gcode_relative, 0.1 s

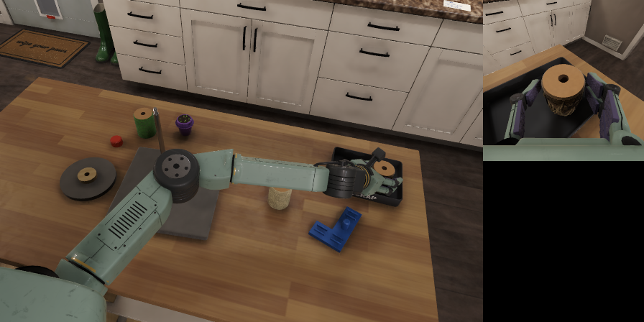R 773 -652 57, 61 -61 -50, -71 -70 0, 79. Base. Camera 82 -333 806, 67 7 -74, 14 -99 4

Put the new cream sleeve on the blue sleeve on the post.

G91 G1 X-8.7 Y9.1 Z16.4 A0.5 B0.2 C0.5 S88.1
